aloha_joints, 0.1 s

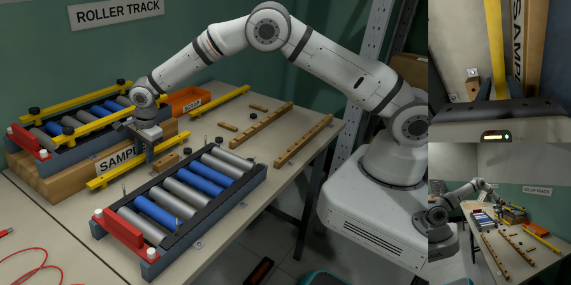R joints -29 58 70 -5 46 -59, 678 331 34, 13 0 -99, 99 4 13, 36. Torso joints 539. Base. Camera -51 850 622, 55 -65 -52, -75 -66 2
[-0.512, 1.006, 1.223, -0.092, 0.796, -1.034, 0.33, 0.539, 0.000, 0.000, 0.000]

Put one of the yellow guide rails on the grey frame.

[-0.512, 1.015, 1.218, -0.092, 0.790, -1.033, 0.33, 0.540, 0.000, 0.000, 0.001]
